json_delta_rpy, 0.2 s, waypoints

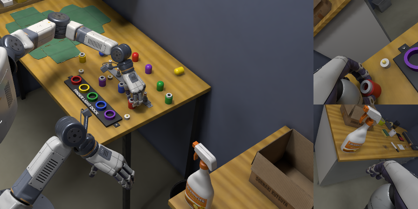R 565 -268 306, 0 0 -100, 100 0 0, 96, tips 15 -12 123, 21 106 124, 4 106 125, -13 107 122, -28 104 102. L 532 355 36, 1 0 -100, -71 70 -1, 26, tips 15 -25 124, 23 -66 125, 6 -64 125, -10 -40 63, -21 -39 56. Base. Camera 747 -1085 1393, -5 73 -69, 99 12 5

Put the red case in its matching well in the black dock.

{"right": {"position": {"x": -0.5, "y": 0.1, "z": 0.4}}, "left": {"position": {"x": -32.3, "y": 13.2, "z": 15.0}, "rotation": {"roll": 0.2, "pitch": 0.6, "yaw": -0.5}, "grip": 0.12, "thumb": {"thumb_x": 1.5, "thumb_y": -10.3, "thumb_z": -2.5}, "index": {"index_x": -0.9, "index_y": 7.0, "index_z": -2.0}, "middle": {"middle_x": 0.0, "middle_y": 3.7, "middle_z": -1.5}, "ring": {"ring_x": 0.0, "ring_y": 0.0, "ring_z": -2.7}, "little": {"little_x": 0.4, "little_y": -0.6, "little_z": -2.2}}, "base": {"forward": 0.1, "left": -0.1, "turn_left": 0.0}}
